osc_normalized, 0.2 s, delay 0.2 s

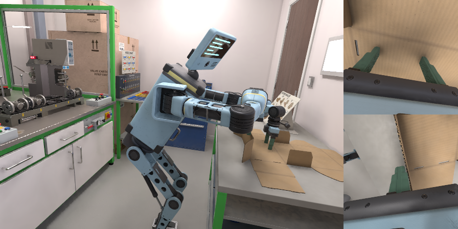R 471 -101 124, 0 0 -100, 100 0 0, 0. L 621 41 17, -5 0 -100, -1 -100 0, 90. Base. Camera 252 -1210 485, -18 95 -26, 98 21 6

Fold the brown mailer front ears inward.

[-0.027, -0.153, 0.007, 0.014, -0.007, -0.180, 0.48, -0.023, 0.033, 0.258, 0.010, -0.025, -0.111, -0.51, 0.000, 0.000, 0.000]
